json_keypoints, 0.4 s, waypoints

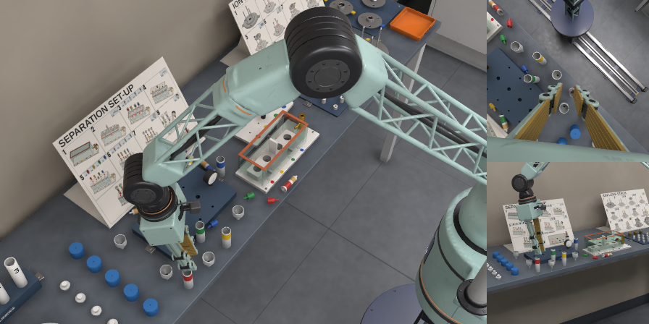R 602 509 119, -17 -14 -98, -60 80 -2, 33. Camera 30 1064 1492, 37 -50 -78, -80 -60 1
{"arm": {"points": [622.1, 526.6, 236.1, 617.9, 488.1, 119.5, 586.3, 530.5, 118.7]}}

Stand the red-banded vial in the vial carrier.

{"arm": {"points": [619.0, 546.1, 225.4, 615.2, 509.1, 108.3, 582.9, 550.9, 108.0]}}
